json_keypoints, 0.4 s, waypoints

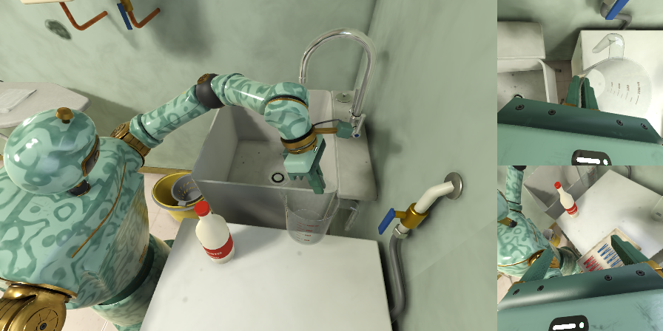R 357 -387 1170, 30 66 -69, 83 -54 -15, 110. L 715 71 986, 37 -19 -91, -34 -94 5, 6. Camera 634 -264 1447, -14 64 -75, 99 10 -10
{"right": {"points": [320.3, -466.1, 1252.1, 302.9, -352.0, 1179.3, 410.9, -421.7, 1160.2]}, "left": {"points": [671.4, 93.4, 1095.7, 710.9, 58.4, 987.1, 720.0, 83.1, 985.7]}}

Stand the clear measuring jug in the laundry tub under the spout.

{"right": {"points": [319.7, -466.2, 1252.1, 302.4, -352.0, 1179.4, 410.4, -421.7, 1160.3]}, "left": {"points": [671.0, 94.0, 1097.7, 710.8, 58.7, 989.4, 719.5, 82.1, 987.8]}}
